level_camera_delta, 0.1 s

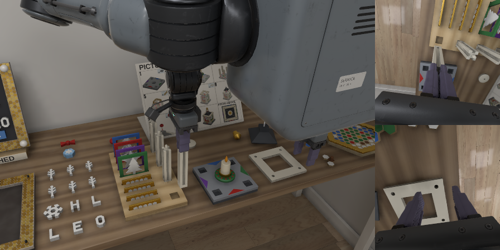R 407 683 846, 0 100 0, 38 0 -92, 56. L -3 541 709, 1 100 1, -34 -1 94, 7. Base. Camera 749, 1 55 83, 100 -2 0

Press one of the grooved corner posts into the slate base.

R500500500500500500501 L550483511499499501493 B500500500
